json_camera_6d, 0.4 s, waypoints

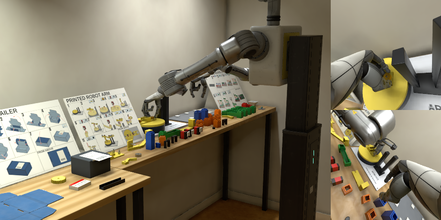R 188 -85 2526, 1 98 20, -99 -2 14, 20, tips 14 25 134, 17 76 135, 7 47 80, -11 43 71. L -75 32 2473, 0 98 21, 99 3 -13, 22, tips 15 -32 134, 26 -68 136, 7 -72 135, -11 -43 70. Base. Camera 604, 0 -98 -20
{"right": {"position": [0.188, -0.085, 2.526], "rotation": [-0.145, 0.194, -0.970, -0.989, -0.023, 0.143], "gripper": 0.020, "thumb": [0.014, 0.025, 0.134], "index": [0.017, 0.076, 0.135], "middle": [0.007, 0.047, 0.080], "ring": [-0.011, 0.043, 0.071]}, "left": {"position": [-0.075, 0.032, 2.473], "rotation": [0.134, -0.211, 0.968, 0.991, 0.026, -0.132], "gripper": 0.022, "thumb": [0.015, -0.032, 0.134], "index": [0.026, -0.068, 0.136], "middle": [0.007, -0.072, 0.135], "ring": [-0.011, -0.043, 0.070]}, "base": [0.000, 0.000, 0.000]}

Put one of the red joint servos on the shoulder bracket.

{"right": {"position": [0.188, -0.085, 2.525], "rotation": [-0.136, 0.201, -0.970, -0.991, -0.023, 0.134], "gripper": 0.021, "thumb": [0.014, 0.025, 0.134], "index": [0.017, 0.076, 0.135], "middle": [0.007, 0.047, 0.079], "ring": [-0.011, 0.043, 0.070]}, "left": {"position": [-0.075, 0.033, 2.472], "rotation": [0.664, -0.147, 0.733, 0.748, 0.127, -0.652], "gripper": 0.003, "thumb": [0.016, -0.045, 0.131], "index": [0.025, -0.062, 0.133], "middle": [0.007, -0.065, 0.133], "ring": [-0.011, -0.044, 0.065]}, "base": [0.000, 0.000, 0.000]}
